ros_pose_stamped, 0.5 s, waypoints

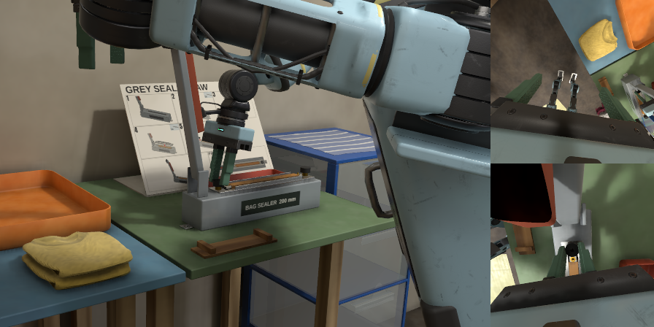R 393 -410 99, 13 18 -97, 80 -59 0, 23. L 496 20 380, 0 0 -100, 0 -100 0, 110. Base. Camera 177 868 441, 12 -97 -23, -99 -13 4
right_pose: {position: {x: 0.3929, y: -0.4097, z: 0.0992}, orientation: {x: -0.887, y: -0.448, z: -0.100, w: 0.050}}
right_gripper: {position: 0.0233}
left_pose: {position: {x: 0.4955, y: 0.0200, z: 0.3798}, orientation: {x: -1.000, y: 0.000, z: 0.000, w: 0.000}}
left_gripper: {position: 0.1100}
base: {forward: 0.0000, left: 0.0000, turn_left: 0.000}

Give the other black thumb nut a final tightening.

right_pose: {position: {x: 0.3937, y: -0.4098, z: 0.1002}, orientation: {x: -0.891, y: -0.441, z: -0.100, w: 0.049}}
right_gripper: {position: 0.0383}
left_pose: {position: {x: 0.4955, y: 0.0202, z: 0.3797}, orientation: {x: -1.000, y: 0.000, z: 0.000, w: 0.000}}
base: {forward: -0.0001, left: 0.0001, turn_left: 0.000}
